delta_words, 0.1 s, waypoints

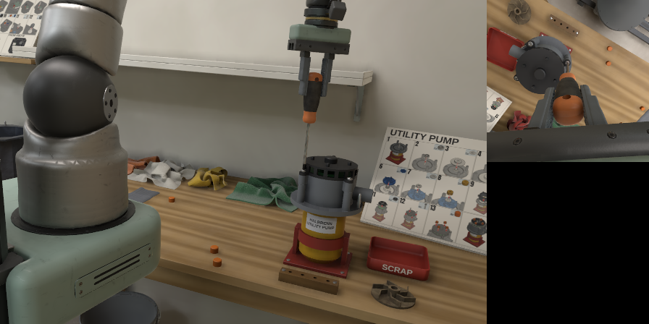R 144 59 838, -1 100 0, -98 -1 -21, 31. Base. Camera 448, 2 25 97, 100 -7 0

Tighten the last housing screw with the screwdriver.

R left 1 down 4 near 1 tipnear 1 cw 30 close 9 B500500500
